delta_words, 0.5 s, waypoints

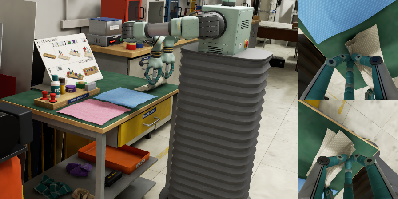R 134 527 2096, 0 100 0, 88 0 -47, 0, tips 0 -12 144, 6 4 143, -4 3 142. L 59 528 1943, 0 100 0, -88 0 47, 3, tips 0 18 144, 5 2 145, -5 3 144. Base. Camera 1382, 2 31 95, 100 -6 0

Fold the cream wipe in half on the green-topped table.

R right 30 down 23 near 17 tipaway 0 open 1t500513493i484491489m516490488 L right 30 down 23 near 17 tipaway 0 open 12t500486493i476509482m523507485 B500500500
